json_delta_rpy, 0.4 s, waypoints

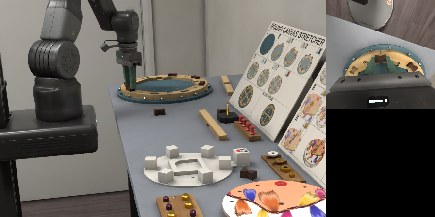R 305 222 49, 0 0 -100, -38 92 0, 31. Base. Camera 161 -1666 488, 13 95 -27, 99 -15 -5

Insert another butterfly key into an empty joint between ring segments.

{"arm": {"position": {"x": 0.0, "y": -0.4, "z": -8.2}, "grip": 0.19}, "base": {"forward": -0.1, "left": 0.0, "turn_left": 0.0}}
